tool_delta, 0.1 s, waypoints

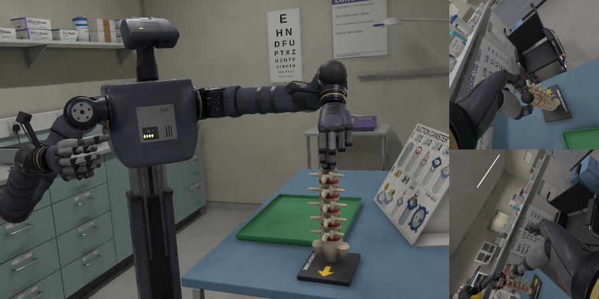R -276 138 960, 98 -17 1, 3 9 -100, 96, tips 15 -12 123, 21 106 124, 4 106 125, -13 107 122, -28 104 102. L 228 230 1062, 1 100 1, 22 -1 97, 35, tips 15 -22 125, 24 -72 125, 6 -72 125, -10 -40 66, -22 -39 60. Camera 492, -1 17 99, 100 7 0

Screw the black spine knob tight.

R500501499500500500500 L501497500501500473501t500500500m500501500r500500499l500500500
